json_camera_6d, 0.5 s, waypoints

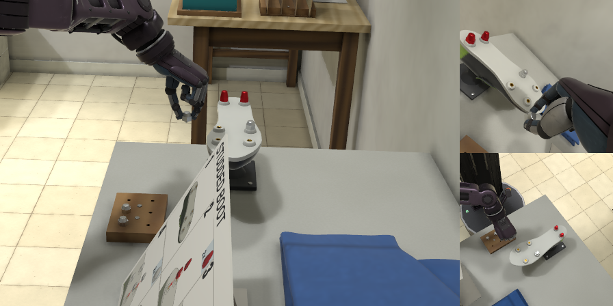R -72 -67 1291, -4 90 43, 100 1 7, 4, tips 13 27 104, 14 50 106, 6 38 53, -9 35 47, -18 35 43. Base. Camera 1499, 4 -90 -43
{"arm": {"position": [-0.072, -0.067, 1.291], "rotation": [-0.061, -0.429, 0.901, 0.997, 0.013, 0.074], "gripper": 0.004, "thumb": [0.013, 0.027, 0.104], "index": [0.014, 0.050, 0.106], "middle": [0.006, 0.038, 0.053], "ring": [-0.009, 0.035, 0.047], "little": [-0.018, 0.035, 0.043]}, "base": [0.000, 0.000, 0.000]}

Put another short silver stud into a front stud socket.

{"arm": {"position": [-0.018, -0.084, 1.348], "rotation": [-0.010, -0.426, 0.905, 0.999, 0.034, 0.027], "gripper": 0.000, "thumb": [0.015, 0.038, 0.101], "index": [0.015, 0.038, 0.102], "middle": [0.006, 0.038, 0.053], "ring": [-0.009, 0.035, 0.048], "little": [-0.018, 0.035, 0.043]}, "base": [0.000, 0.000, 0.000]}
